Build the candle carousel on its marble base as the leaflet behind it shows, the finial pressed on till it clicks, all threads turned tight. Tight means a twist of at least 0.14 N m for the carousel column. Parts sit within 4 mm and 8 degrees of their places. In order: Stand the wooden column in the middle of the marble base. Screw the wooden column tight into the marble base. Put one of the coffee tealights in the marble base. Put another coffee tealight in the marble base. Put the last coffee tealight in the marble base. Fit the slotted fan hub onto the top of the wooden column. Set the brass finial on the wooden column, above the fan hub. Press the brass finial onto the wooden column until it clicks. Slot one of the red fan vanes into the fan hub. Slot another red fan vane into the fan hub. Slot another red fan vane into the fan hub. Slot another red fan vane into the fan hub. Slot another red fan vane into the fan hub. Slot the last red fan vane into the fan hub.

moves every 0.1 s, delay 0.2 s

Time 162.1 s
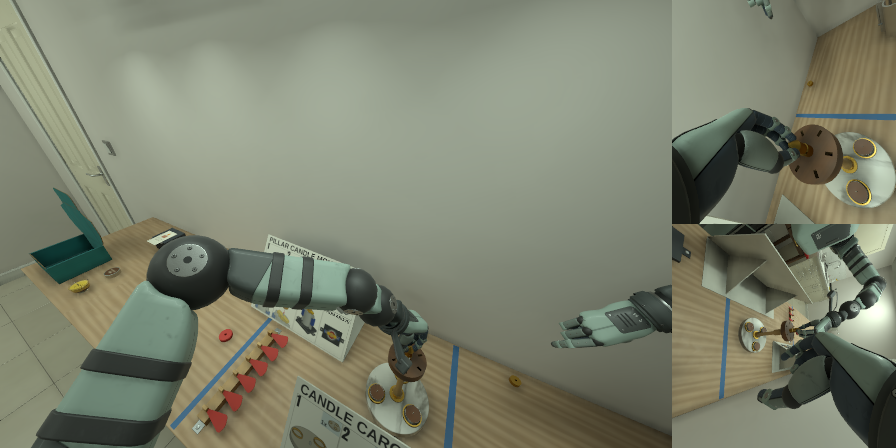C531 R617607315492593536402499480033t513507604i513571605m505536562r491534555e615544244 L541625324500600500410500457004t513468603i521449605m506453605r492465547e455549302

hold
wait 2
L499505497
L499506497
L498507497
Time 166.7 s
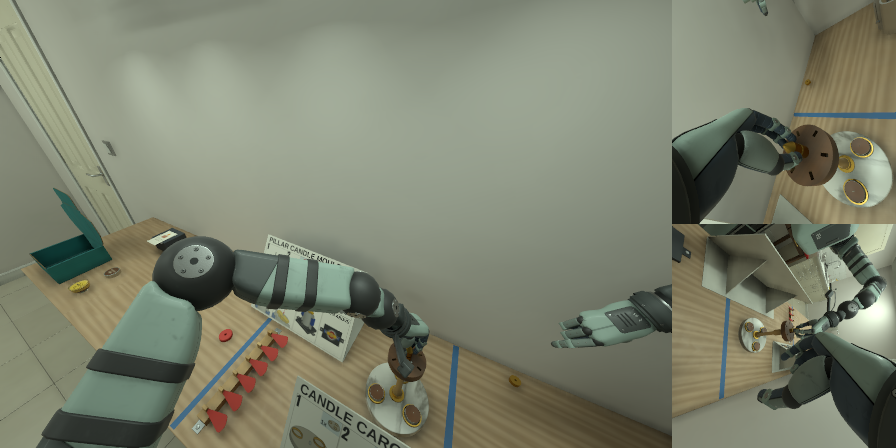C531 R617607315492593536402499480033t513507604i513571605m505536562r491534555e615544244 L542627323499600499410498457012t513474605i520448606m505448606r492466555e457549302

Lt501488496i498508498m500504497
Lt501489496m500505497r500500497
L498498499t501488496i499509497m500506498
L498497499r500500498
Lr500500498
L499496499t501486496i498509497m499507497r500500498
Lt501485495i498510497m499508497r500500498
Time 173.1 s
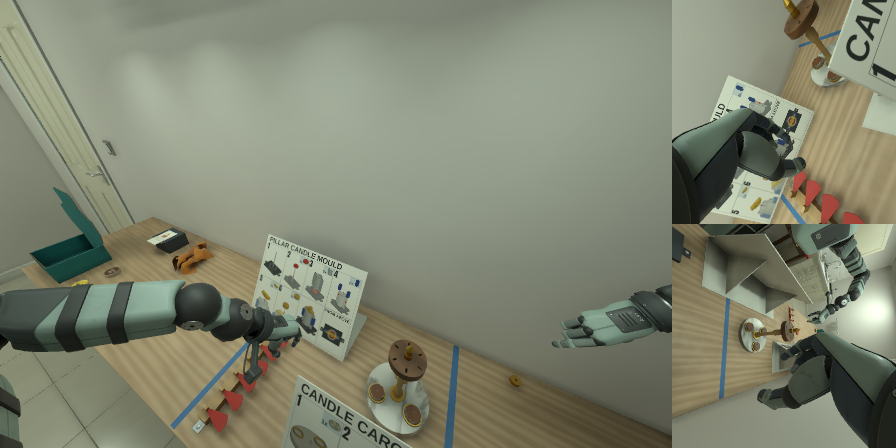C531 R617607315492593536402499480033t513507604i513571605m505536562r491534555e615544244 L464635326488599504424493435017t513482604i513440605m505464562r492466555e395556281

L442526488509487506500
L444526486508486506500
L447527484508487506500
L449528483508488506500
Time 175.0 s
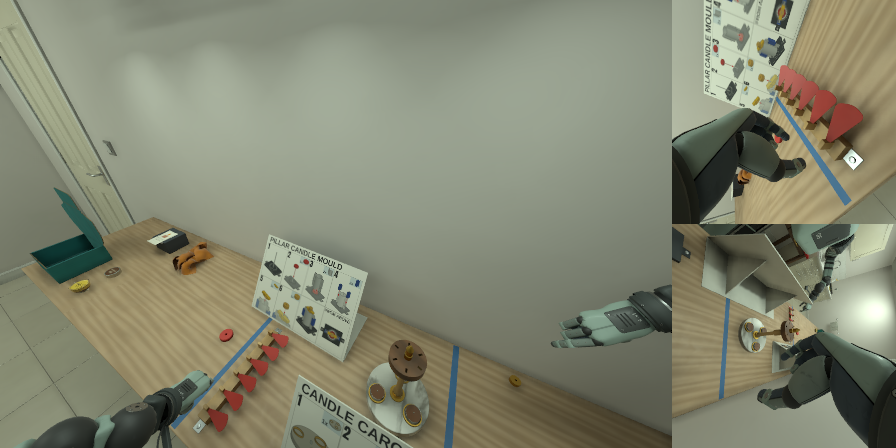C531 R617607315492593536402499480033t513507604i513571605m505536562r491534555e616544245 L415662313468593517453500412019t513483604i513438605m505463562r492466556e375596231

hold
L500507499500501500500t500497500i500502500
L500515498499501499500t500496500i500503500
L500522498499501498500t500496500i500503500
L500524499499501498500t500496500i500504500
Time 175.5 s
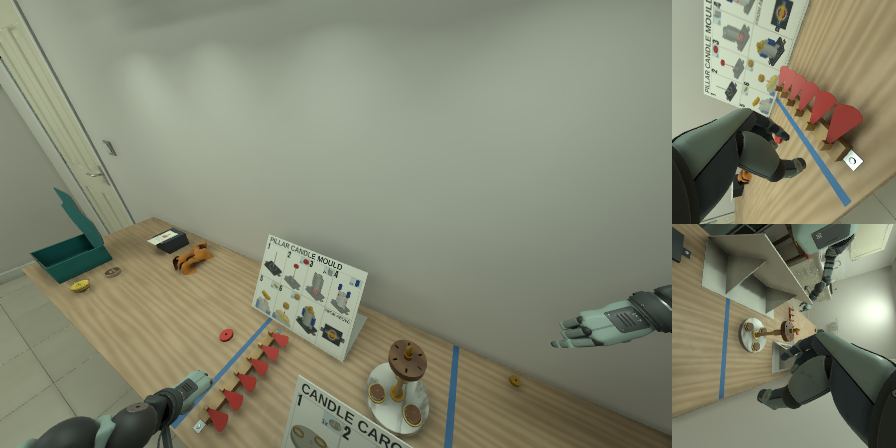C531 R617607315492593536402499480033t513507604i513571605m505536562r491534555e616544245 L416664313468593517452500412017t513482604i513439605m505463562r492466556e375596231

L500523500
L500519501t500497500i500503500e499495518
L499514501t500497500i500503500e500499512
L499509500i500503500e500502505
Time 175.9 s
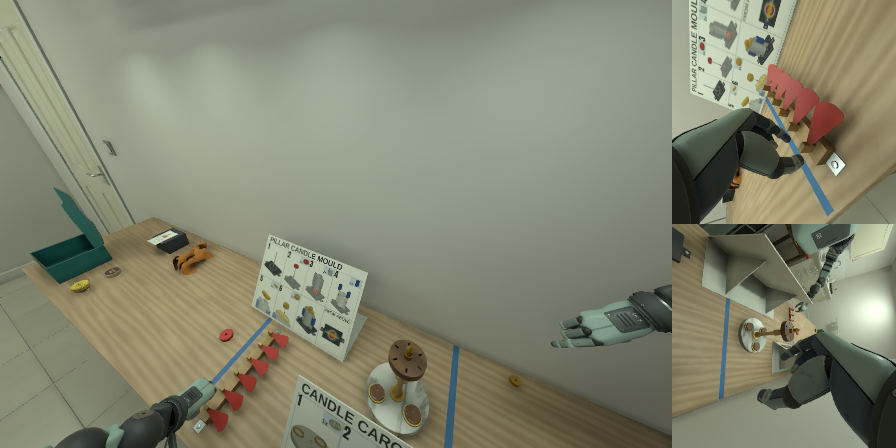C531 R617607315492593536402499480033t513507604i513571605m505536562r491534555e616544245 L416673313470594516451500413012t513478604i513443605m505463562r492466556e375594235

L500504499t500497500i500503500
Lt500497500i500504500
Lt500497500
Lt499497500i500504500
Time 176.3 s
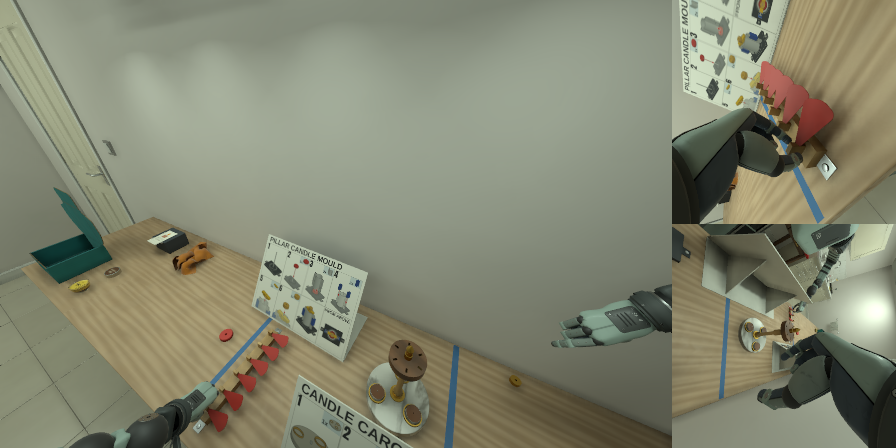C531 R617607315492593536402499480033t513507604i513571605m505536562r491534555e616544245 L416677313470594516451500413007t513475604i513446605m505463562r492466556e375594238

Lt499497500i500504500
Lt499497500i500504500
Lt500496500i500504500
Lt500496500i500504500
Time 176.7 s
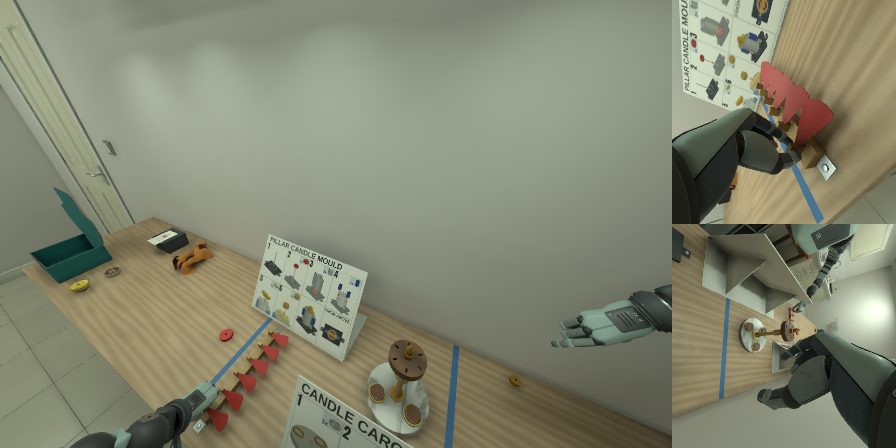C531 R617607315492593536402499480033t513507604i513571605m505536562r491534555e616544245 L416677313470594516451500413002t513471604i513450605m505463562r492466556e375594239

L500498499t501495498i501505498r500500499
L500492499t501490496i502511495m500500497r500500497
L501484499501502500500t502484493i503516492
L505474500501509501500i503515494
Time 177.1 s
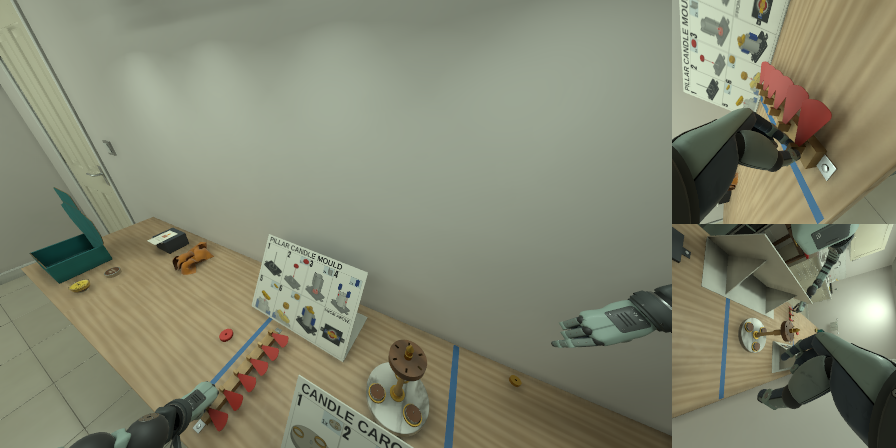C531 R617607315492593536402499480033t513507604i513571605m505536562r491534555e616544245 L416676313470594516451500413000t513469604i513453605m505463562r492466555e375594238

L511466501502517502500m500500497r500500498
L522463504504525503500r500500498
L532465507505531503500t502486495i500515493m500500497r500500498
L539469510506533503500
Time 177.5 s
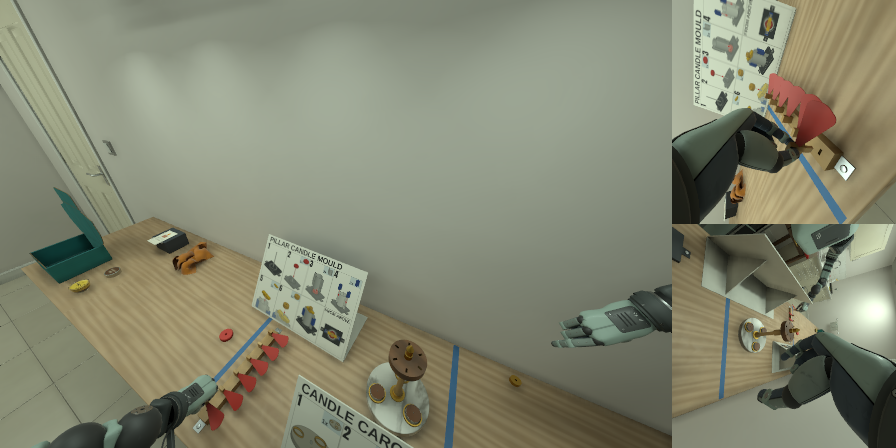C531 R617607315492593536402499480033t513507604i513571605m505536562r491534555e616544245 L418667314471593522441500419000t512468603i516453605m505463559r492466553e375594233

L543472510506534503500t505486495m500500497r500500498
L546474510506534502500
L547475509506534501500
L547475509505534500500m500499498r500499498
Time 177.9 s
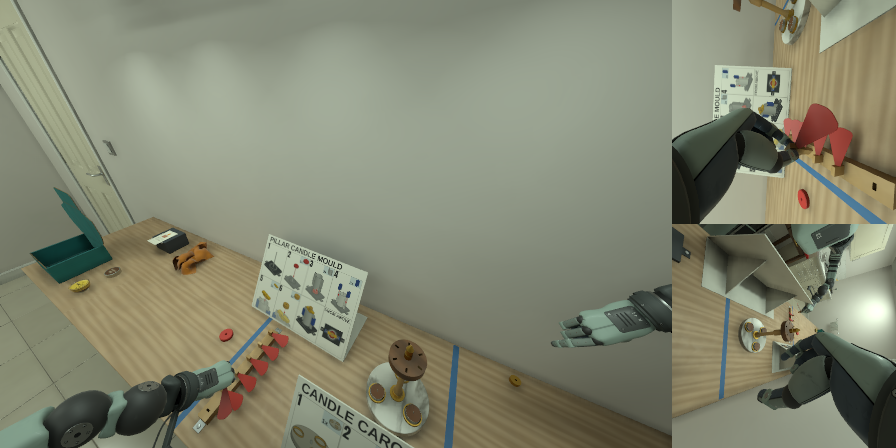C531 R617607315492593536402499480033t513507604i513571605m505536562r491534555e616544245 L436652319484589542408502460000t511469604i514454605m505463555r492466550e375586246

L549475509504535499500
L550476509503535499500
L552475509502535499500
L552475507500535500500t503484494r500499499
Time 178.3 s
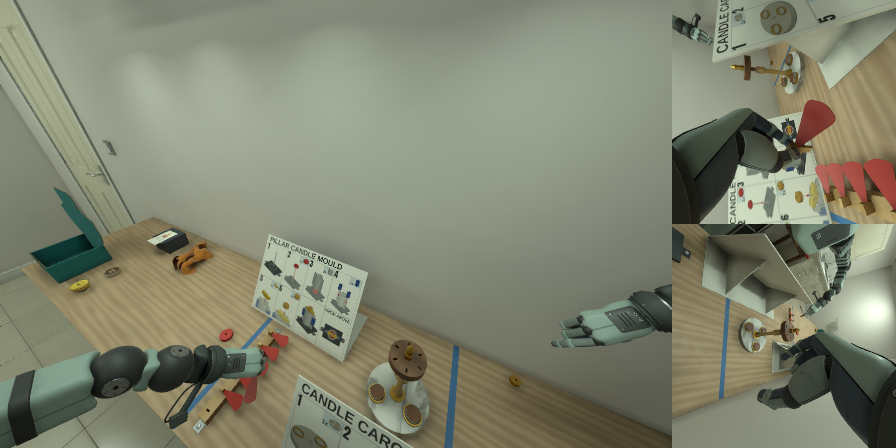C531 R617607315492593536402499480033t513507604i513571605m505536562r491534555e616544245 L457642324507586550400503508000t513469604i514454605m505462553r492465548e381570267

L554474506499535500500
L556475504498535501500
L557475502497534503500
L559476500496533505500
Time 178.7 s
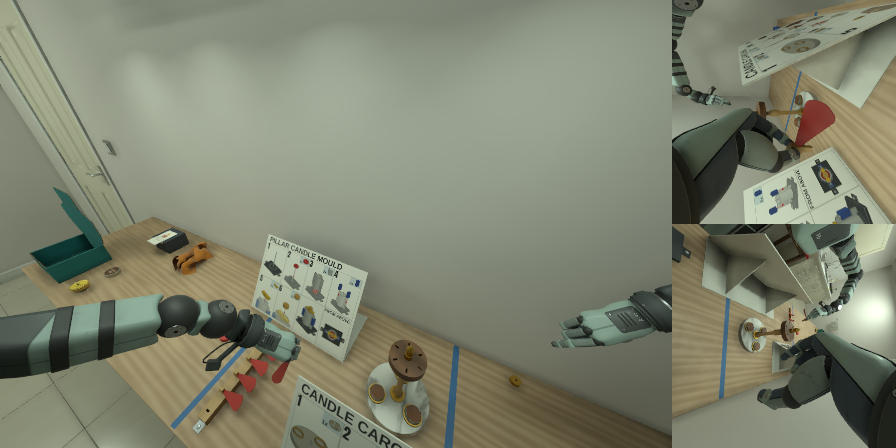C531 R617607315492593536402499480033t513507604i513571605m505536562r491534555e615544244 L480632327531586541417504555000t513469604i514454605m505462553r492464547e400557287

L561477498496533507500e578486535
L562482494496530508500
L562487491497527509500
L556494490499522508500
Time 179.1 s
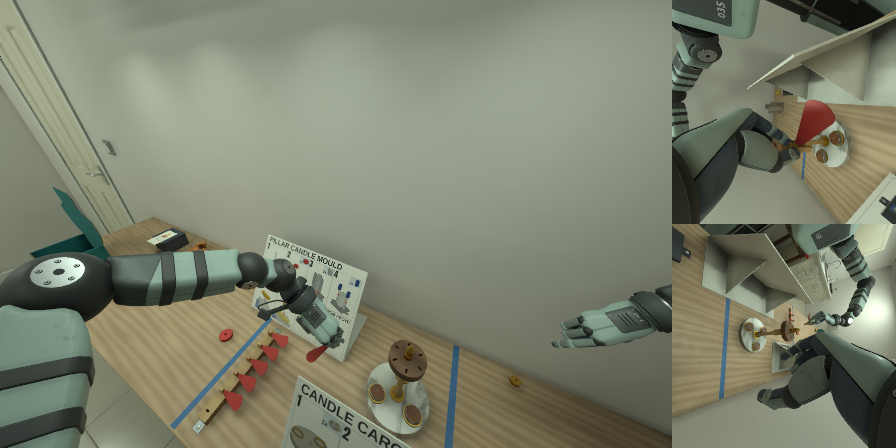C531 R617607315492593536402499480033t513507604i513571605m505536562r491534555e615544244 L505623327538591519451502587000t513469604i514454605m505462553r492464547e431550301

L548500490500517506500
L536503491500512503500
L524504494500508502500
L513504497
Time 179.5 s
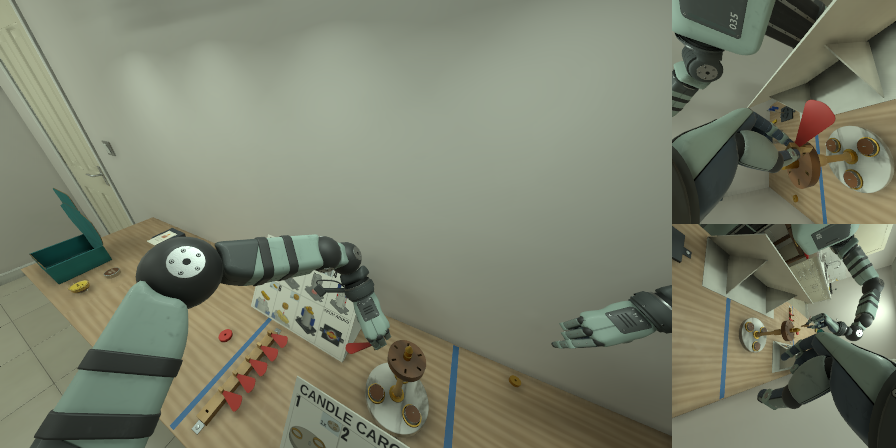C531 R617607315492593536402499480033t513507604i513571605m505536562r491534555e614544244 L527621323532595506479501598000t513469604i514454605m505462553r492464547e458551302

R498499499 L506502498500502500500
hold
hold
hold
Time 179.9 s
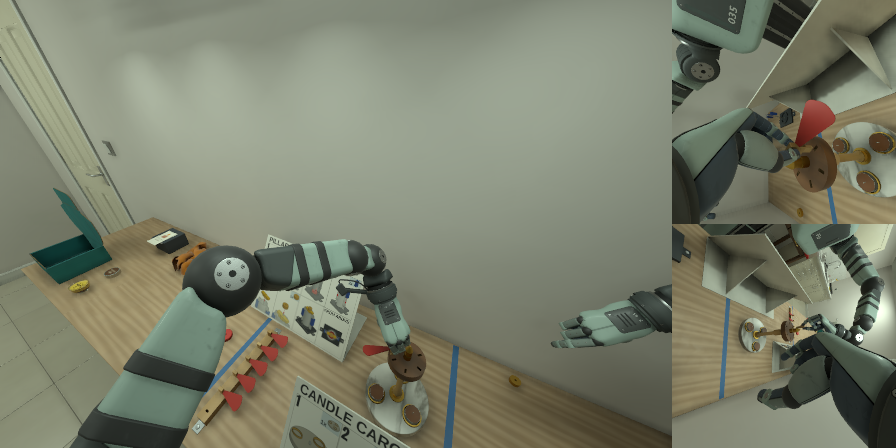C531 R617607315492593536402499480033t513507604i513571605m505536562r491534555e615544244 L533622322531595504484501599000t513469604i514454605m505462553r492464547e464553302

hold
hold
L498500499
hold
hold
L498499498
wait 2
L499501499498497499500
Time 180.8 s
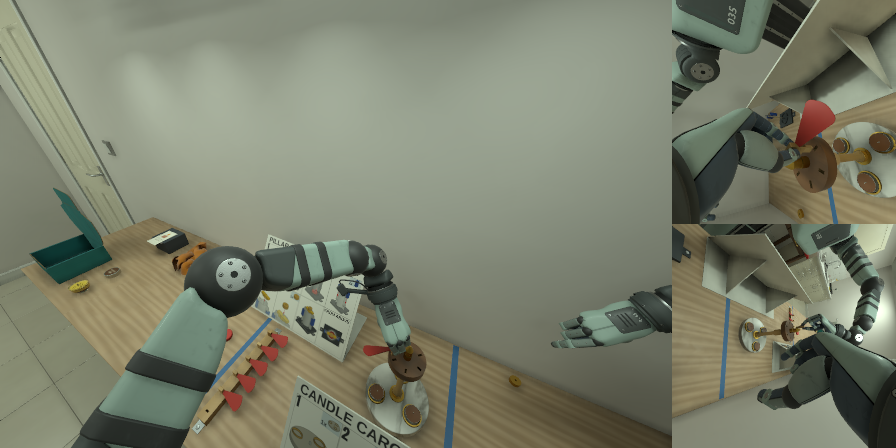C531 R617607315492593536402499480033t513507604i513571605m505536562r491534555e615544244 L533622322531595504484501599000t513469604i514454605m505462553r492464547e464553302

L500503498496494498500
L500504498496494498500
L500503498498497499500
L500502499499498499500
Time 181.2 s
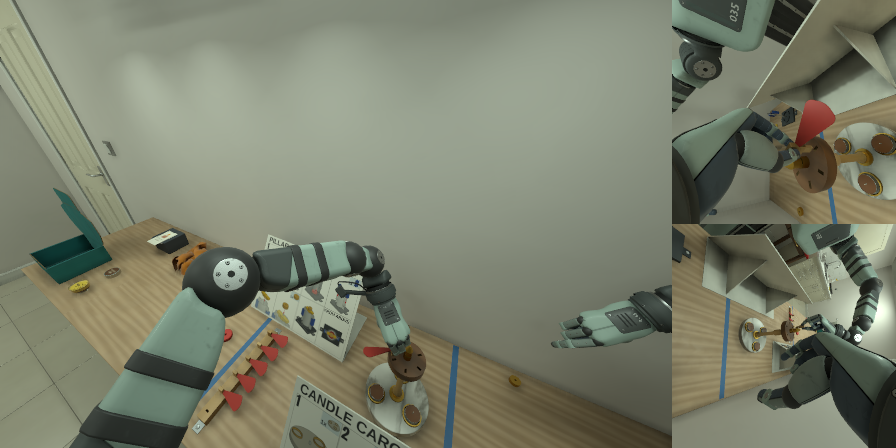C531 R617607315492593536402499480033t513507604i513571605m505536562r491534555e615544244 L533623322532595503480504598000t513469604i514454605m505462553r492464547e462554303

L500501498
Li502513495
hold
hold
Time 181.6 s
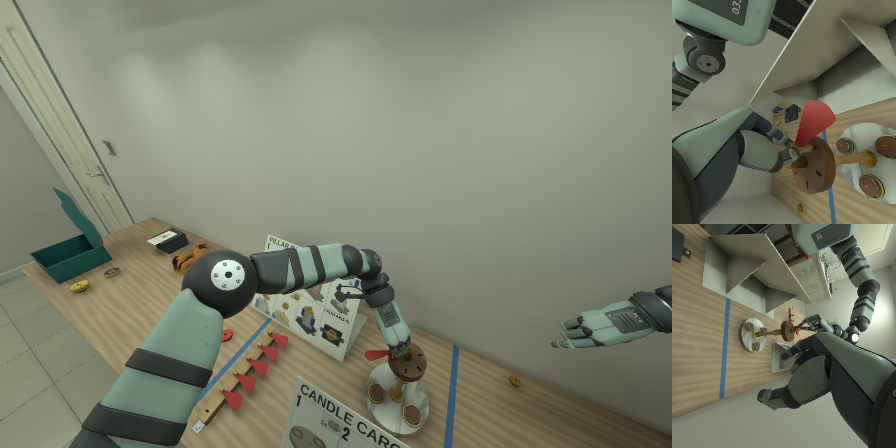C531 R617607315492593536402499480033t513507604i513571605m505536562r491534555e615544244 L534624322533594502477506597000t513469604i514454605m505462553r492464547e461556304

L499501499
L500502499i503515493
L500502499
L499502499
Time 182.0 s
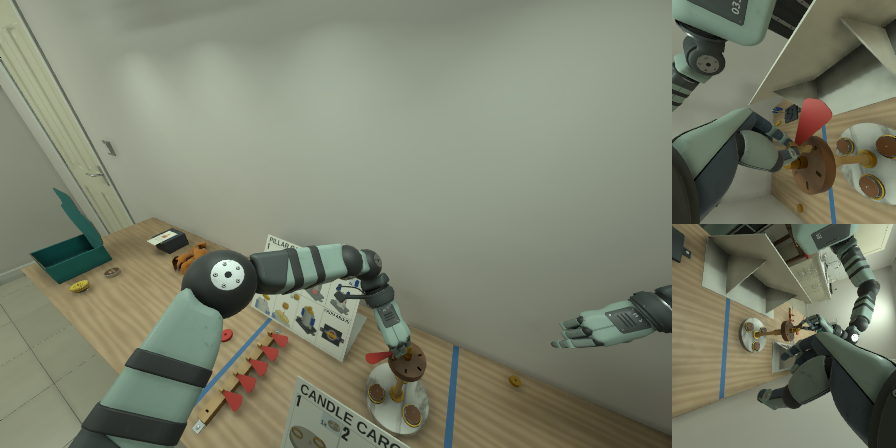C531 R617607315492593536402499480033t513507604i513571605m505536562r491534555e615544244 L534624322533594502477506597000t513468604i513453605m505462553r492464547e461556304

L499503498
L498503498
L498503499
L498503499
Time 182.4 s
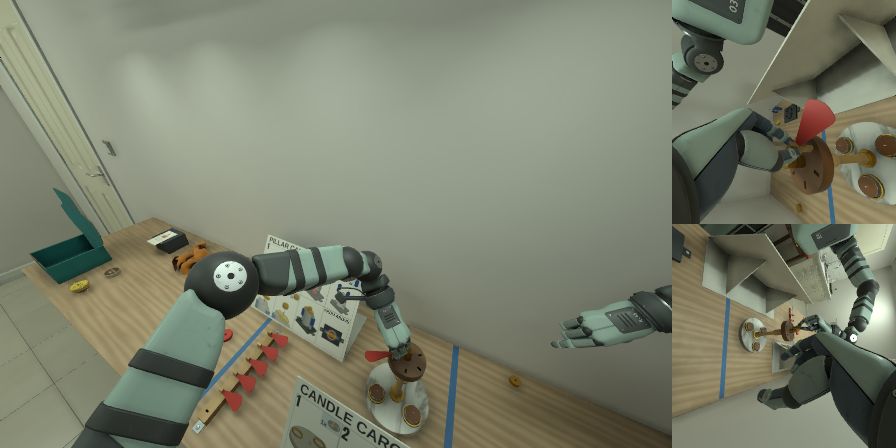C531 R617607315492593536402499480033t513507604i513571605m505536562r491534555e615544244 L534626322533594502477506597000t513468604i515453605m505462553r492464547e462557304

L499502499
hold
L499500499
hold
